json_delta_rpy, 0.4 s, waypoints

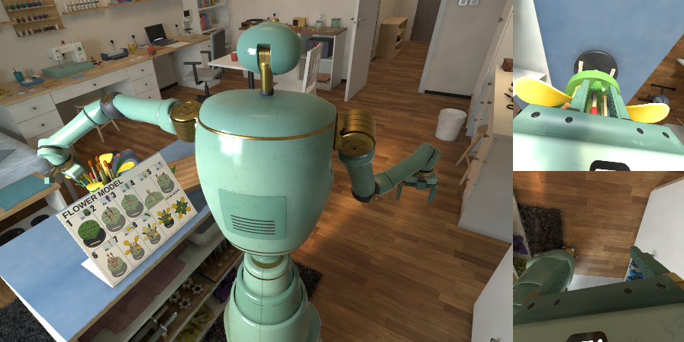R 349 -559 43, 0 -1 -100, -1 -100 1, 110. L 60 743 168, 26 -8 -96, 34 94 1, 34. Base. Camera -722 -191 876, 79 22 -57, 23 -97 -5

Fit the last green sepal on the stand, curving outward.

{"right": {"position": {"x": 0.9, "y": 0.2, "z": -0.4}, "rotation": {"roll": 0.0, "pitch": 0.3, "yaw": 0.1}}, "left": {"position": {"x": -0.1, "y": 0.4, "z": 31.8}, "rotation": {"roll": 0.3, "pitch": -0.2, "yaw": -0.1}}, "base": {"forward": -0.1, "left": -0.2, "turn_left": 0.0}}
